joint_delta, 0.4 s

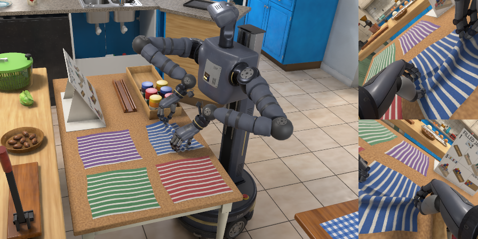R joints 103 6 -109 126 60 -95 142, 394 23 49, 7 9 -99, 95 -31 4, 0, tips 16 45 122, 21 58 125, 4 57 124, -12 52 121, -28 55 109. L joints 56 73 -72 137 46 -58 56, 420 199 15, 0 -11 -99, -95 30 -3, 40, tips 15 -22 124, 21 -75 125, 4 -78 125, -12 -75 122, -28 -77 109. Torso joints 584. Base. Camera 1258 1371 1035, -49 -70 -52, -84 54 5

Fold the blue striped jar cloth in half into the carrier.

Rt501511495i499489496m500497499r500500500l500500500 L496506499506495504503497t500499500i500502500m500502501r500503500l500503500 B500500500
